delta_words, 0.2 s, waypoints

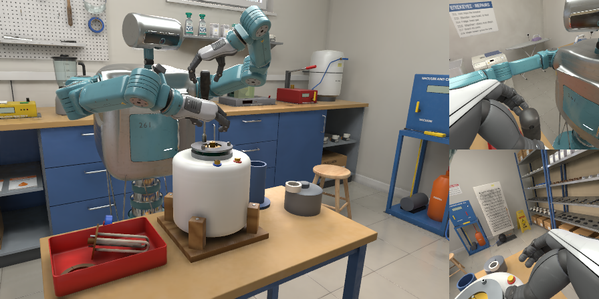R -34 153 838, 19 57 80, 97 0 -24, 46, tips 15 16 124, 21 77 126, 4 77 125. L -59 38 1016, -20 85 49, 93 1 37, 56, tips 15 -11 124, 22 -82 125, 4 -82 125. Base. Camera 1243, 1 26 97, 100 -3 0

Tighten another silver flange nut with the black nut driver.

R right 0 open 1t500500500 L right 1 down 4 away 3 tipnear 17 tipright 8 open 1t500501500i500500500m500500500 B500500500
